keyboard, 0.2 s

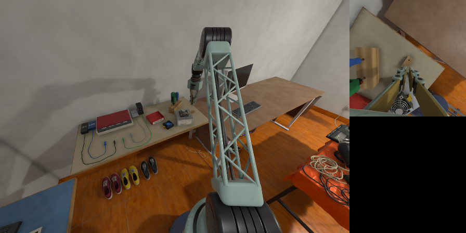R 186 659 1016, -1 100 -3, 82 -1 -57, 8. Camera 796, 0 64 77, 100 0 0

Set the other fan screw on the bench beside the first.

> d14 f25 w16 x8
